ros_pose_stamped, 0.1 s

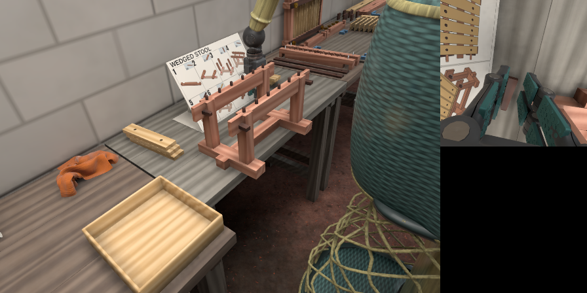R 666 -237 874, 0 0 -100, -98 20 0, 24. Base. Camera 37 747 1438, 54 -61 -59, -79 -60 -10
pose: {position: {x: 0.6664, y: -0.2368, z: 0.8744}, orientation: {x: 0.632, y: -0.775, z: -0.001, w: 0.000}}
gripper: {position: 0.0239}
base: {forward: 0.0000, left: 0.0000, turn_left: 0.000}

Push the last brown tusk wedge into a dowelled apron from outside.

pose: {position: {x: 0.6657, y: -0.2364, z: 0.8699}, orientation: {x: 0.632, y: -0.775, z: 0.000, w: 0.000}}
base: {forward: 0.0001, left: 0.0000, turn_left: 0.000}
